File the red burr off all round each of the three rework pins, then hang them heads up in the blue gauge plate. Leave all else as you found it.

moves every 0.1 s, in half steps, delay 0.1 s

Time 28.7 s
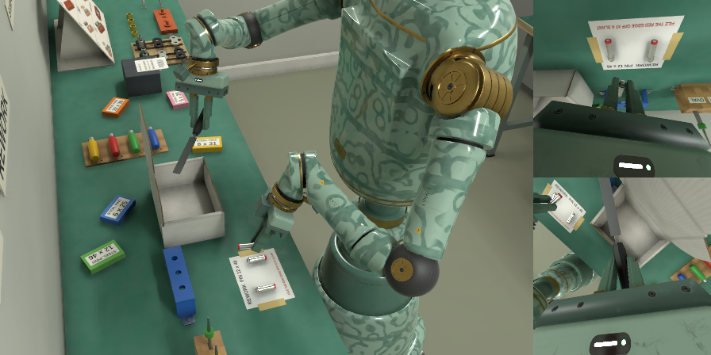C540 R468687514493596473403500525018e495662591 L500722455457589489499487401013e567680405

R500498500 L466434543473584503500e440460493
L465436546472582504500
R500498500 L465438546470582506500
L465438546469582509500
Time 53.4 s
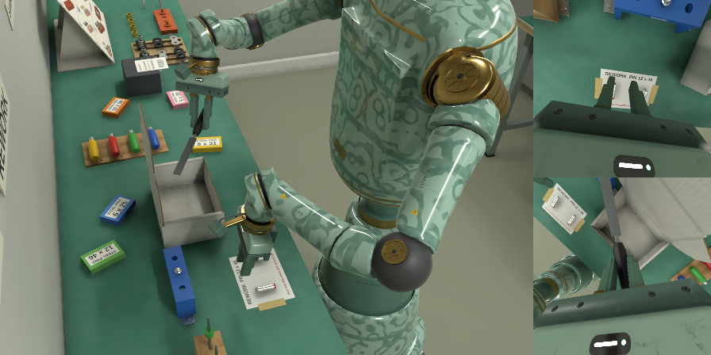C540 R468687514492595470403500524018e496664592 L496723439487599501474496597026e557660391

L540536501514494431500
L529538503514494438500
L517534505510496454500
L510530503505496473500
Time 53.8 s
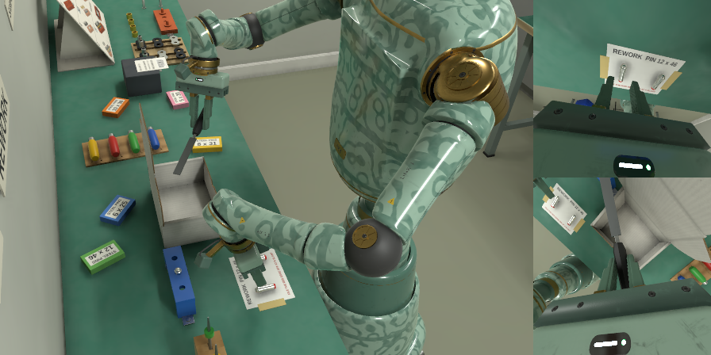C540 R468687514492595470403500524018e496664592 L503731439532594511469499595029e547660398

L504526501502498487500
L502522499
L502512499500500500500
hold
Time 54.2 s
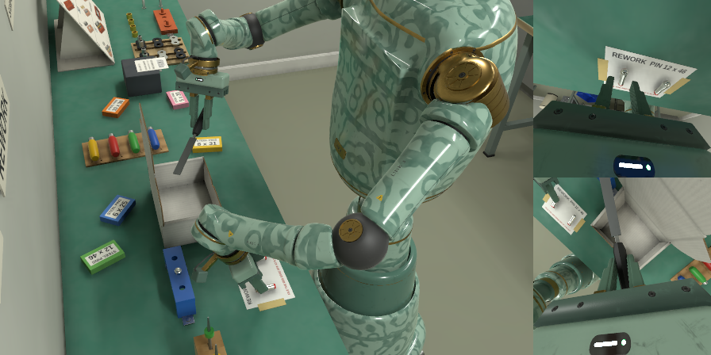C540 R468687514492595470403500524018e496664592 L504737440540591513468500595029e543662404

hold
hold
L498508501
L496518501500498500500
L497522503500496500500
